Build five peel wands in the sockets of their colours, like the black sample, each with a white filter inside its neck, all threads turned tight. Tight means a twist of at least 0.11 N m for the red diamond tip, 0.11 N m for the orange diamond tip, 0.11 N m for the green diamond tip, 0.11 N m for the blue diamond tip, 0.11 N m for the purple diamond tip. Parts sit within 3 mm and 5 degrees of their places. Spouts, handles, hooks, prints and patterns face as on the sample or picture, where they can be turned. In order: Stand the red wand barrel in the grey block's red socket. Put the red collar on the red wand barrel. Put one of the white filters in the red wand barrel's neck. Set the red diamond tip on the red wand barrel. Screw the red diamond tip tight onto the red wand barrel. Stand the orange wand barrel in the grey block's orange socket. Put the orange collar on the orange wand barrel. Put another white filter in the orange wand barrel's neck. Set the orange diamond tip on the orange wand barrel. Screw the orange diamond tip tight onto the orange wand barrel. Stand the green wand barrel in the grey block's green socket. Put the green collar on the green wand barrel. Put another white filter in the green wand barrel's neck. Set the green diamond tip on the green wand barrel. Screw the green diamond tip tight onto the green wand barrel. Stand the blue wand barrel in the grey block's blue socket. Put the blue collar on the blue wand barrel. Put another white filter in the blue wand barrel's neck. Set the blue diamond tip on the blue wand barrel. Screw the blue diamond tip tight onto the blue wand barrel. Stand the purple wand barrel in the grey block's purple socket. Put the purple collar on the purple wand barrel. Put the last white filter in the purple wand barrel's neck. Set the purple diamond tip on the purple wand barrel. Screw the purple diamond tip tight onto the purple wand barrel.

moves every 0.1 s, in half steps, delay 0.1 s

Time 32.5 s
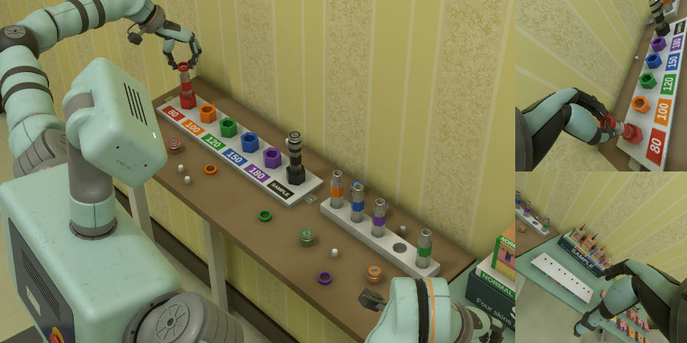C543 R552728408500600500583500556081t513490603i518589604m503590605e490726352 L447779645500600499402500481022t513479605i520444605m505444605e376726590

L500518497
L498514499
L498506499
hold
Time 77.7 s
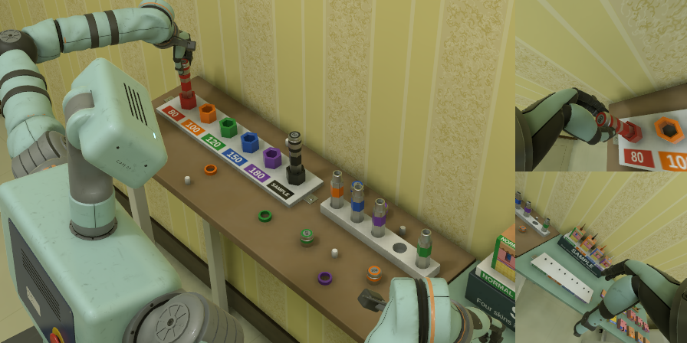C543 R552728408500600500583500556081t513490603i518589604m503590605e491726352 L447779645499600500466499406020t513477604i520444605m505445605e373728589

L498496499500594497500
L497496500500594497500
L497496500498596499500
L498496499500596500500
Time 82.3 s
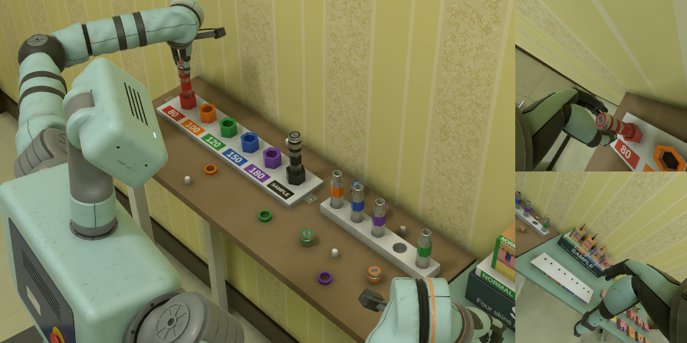C543 R552728408500600500583500556081t513490603i518589604m503590605e490726352 L447779645500600500535500407031t512483604i520439606m506439605e386735594

hold
hold
L498496499500502500500t500495500i500506500m500506500
L498496499500506500500m500510500
L498496499500510500500t500495500i500506500m500505500
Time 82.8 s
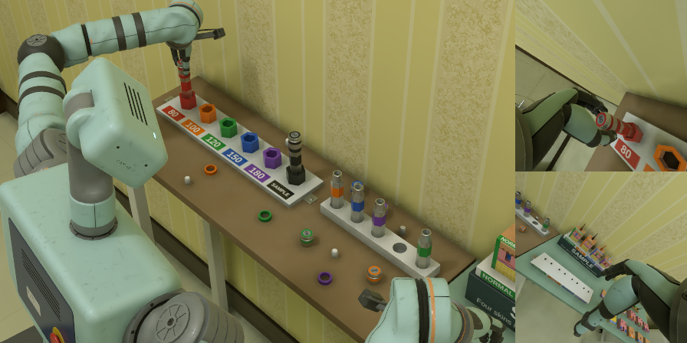C543 R552728408500600500583500556081t513490603i518589604m503590605e490726352 L447779645500600500535500406031t512483604i520439606m506439605e385735594

L498496499500516500500t500495500i500506500m500506500
L498496499500530500500t501496499i500503499m500500499
L498498499500548500500t501492498i499504498m499503498
L498498499501570498500t501490497i499504498
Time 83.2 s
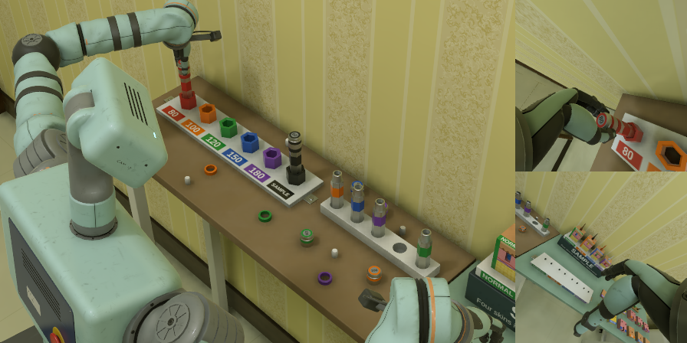C543 R552728408500600500583500556081t513490603i518589604m503590605e490726352 L447779645500600500521500402021t513479605i521445606m506446606e382734593

L498498499500586497500t500492498
L497496498498592499500t500492498i499505499m500503499
L498496499500594500500t500491498i499506499m500504499
L498498499500594500500
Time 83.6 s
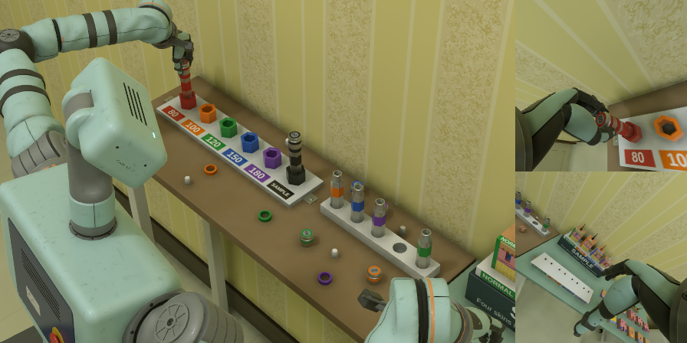C543 R552728408500600500583500556081t513490603i518589604m503590605e490726352 L447780645500600499462499407020t513478604i520444605m505445605e372727589

L498496499500594497500
L497496500500592497500
L499496502500594500500i499506498
L498496499500594500500
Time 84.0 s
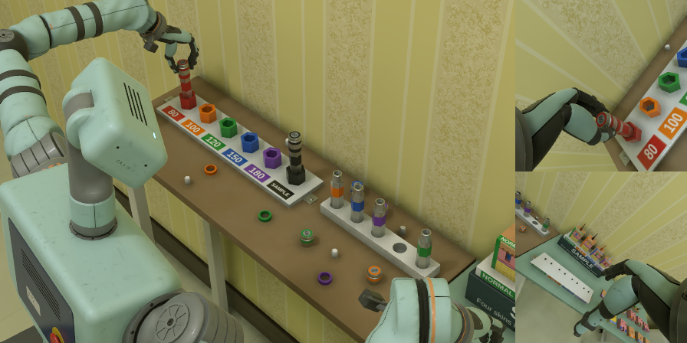C543 R552728408500600500583500556081t513490603i518589604m503590605e490726352 L447780645500600500411500454020t513478604i520444606m505446605e371729588

L500498497500592497500
L500496497501576498500
L500496497502554501500
L498496496500528503500
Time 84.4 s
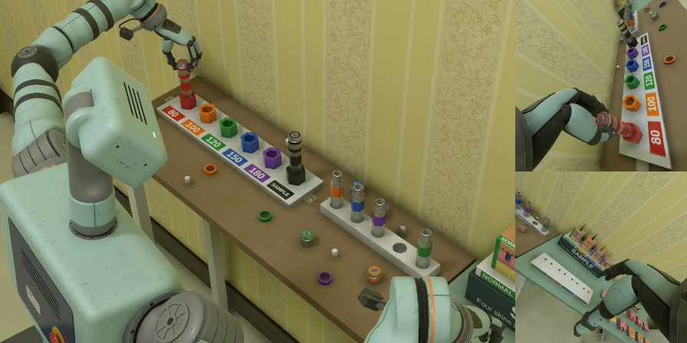C543 R552728408500600500583500556081t513490603i518589604m503590605e490726352 L447780645501600500402501517020t513478604i520444605m505446605e383742593

hold
Lt499494498i500504499m501502499
L497496498500500500500
hold
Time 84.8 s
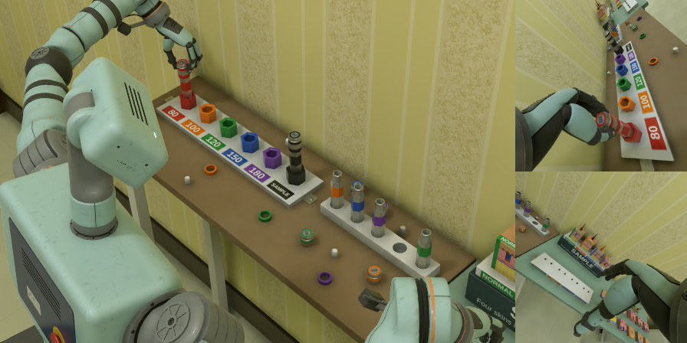C543 R552728408500600500583500556081t513490603i518589604m503590605e490726351 L447780645500600500404500530020t513478604i520444605m505446605e387743594

Lt500495499i499503499
L500496497500498500500t500498500i500501500m500501500
L500496497500494500500t500501500i500499500m499500500
L498496499500490500500m500499500
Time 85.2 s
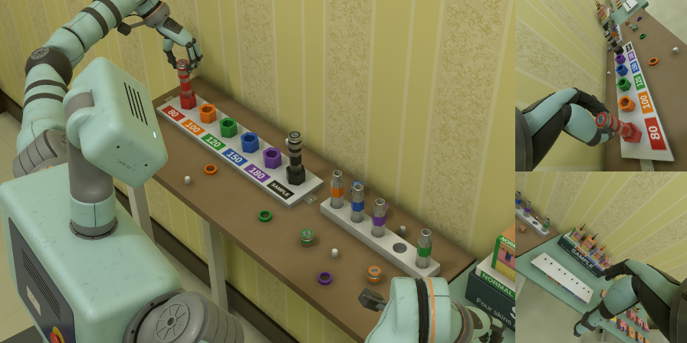C543 R552728408500600500583500556081t513490603i518589604m503590605e490726351 L447780645500600499404500529021t512479604i520444605m506445605e387743594

L498496499500486500500t500502500i500498500m500498500
L498496499500468500500t500502500i500497500m500497500e466482492
L498496499502446501500t501503500i500496500m500496500
L497496498502426501500
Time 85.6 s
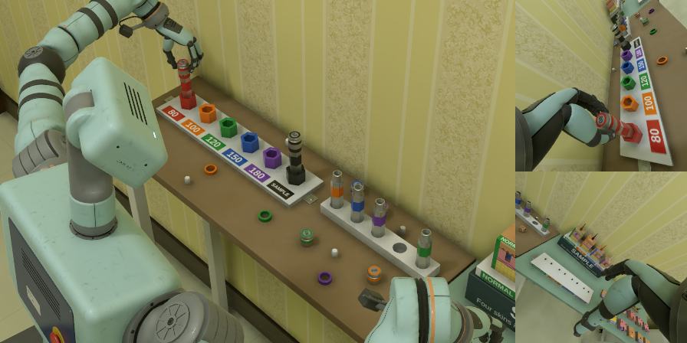C543 R552728408500600500583500556081t513490603i518589604m503590605e490726352 L447780645500600499401500515025t512480604i521442605m505443605e382741593

L498498496501412498500m500497500
L500498497501406498500
L500496497501406498500
L500496497501408498500m500499500
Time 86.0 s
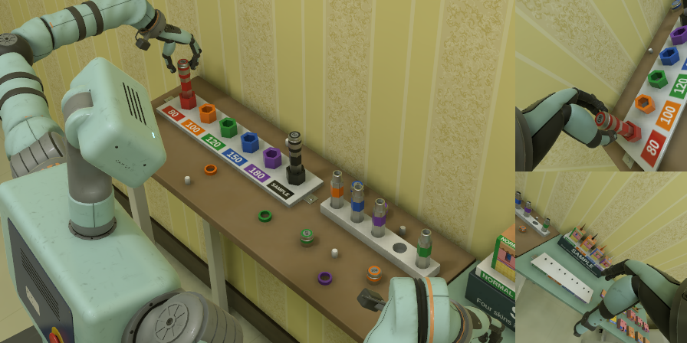C543 R552728408500600500583500556081t513490603i518589604m503590605e490726351 L447780645499600500411499454031t513483604i521439605m505439605e371729588

L500498497498406499500
L499498502500404500500
L499496502503404500500
L497496500503404500500
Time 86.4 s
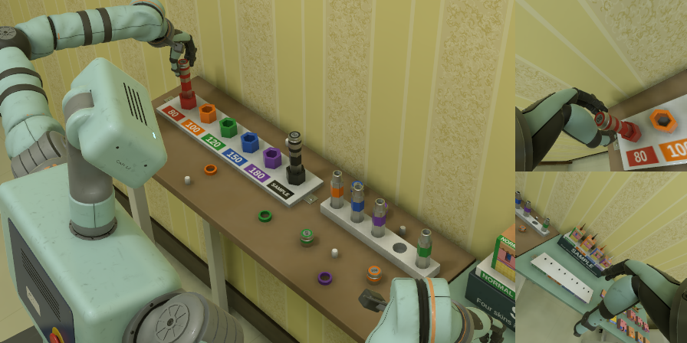C543 R552728408500600500583500556081t513490603i518589604m503590605e491726352 L447780645500600499462499407031t513483604i521439605m505438605e373727589

L497496500500406500500
L500496500500424500500
L500496497500444503500
L497496498500468503500
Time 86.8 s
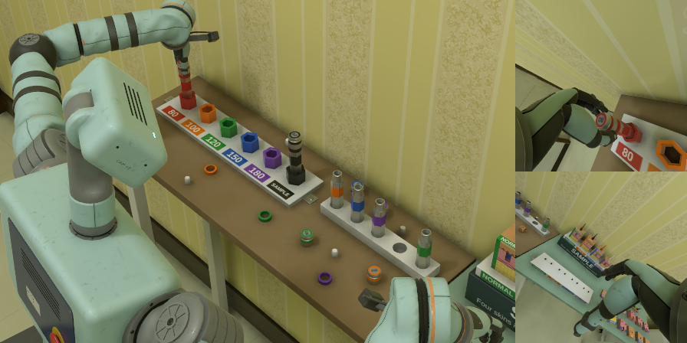C543 R552728408500600500583500556081t513490603i518589604m503590605e490726352 L447779645501600500527500404031t513483604i521439605m505438605e383734593

hold
L498498499
hold
Lt500498500i499502500m500502500
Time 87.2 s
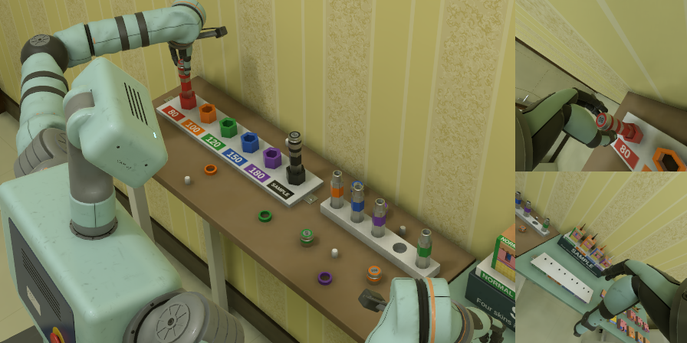C543 R552728408500600500583500556081t513490603i518589604m503590605e490726351 L447779645500600500540500409031t513483604i521439605m505438605e387736594

L498498499500502500500t500493500i499505500m500508500
L498498499500504500500t500490500m500510500
L498496499500508500500t500494500i500505500m500505500
L497496498500514500500t500502500i500505500m500500499
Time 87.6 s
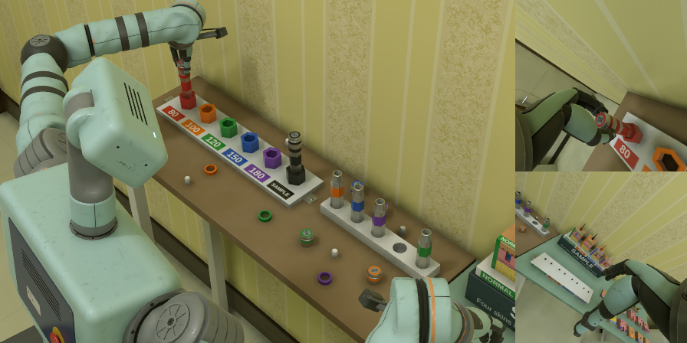C543 R552728408500600500583500556081t513490603i518589604m503590605e490726351 L447780645500600500539500408023t513479604i520443605m505444606e387736594

L497498498500530500500t500497499i500502499m500503498
L498498499500548500500t501492498i500503499m500505498
L498498499498566499500t501491498
L497496498498582499500t500491498
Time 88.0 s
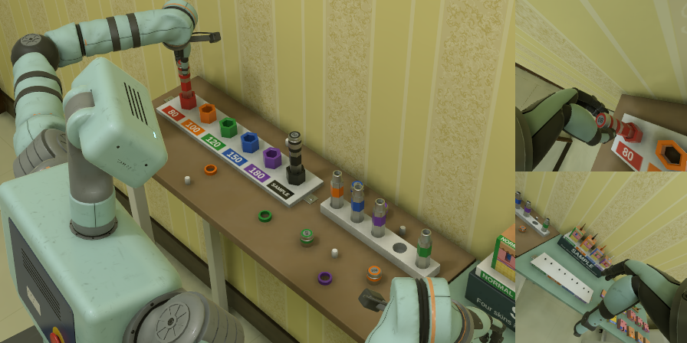C543 R552728408500600500583500556081t513490603i518589604m503590605e490726351 L447780645500600500517500402021t513479604i520444605m506445605e381734593

L497496498498590499500t500490498i499504499m500505499
L498498499498592499500t500490498i499505499
L498498499500592497500
L498496499500592497500
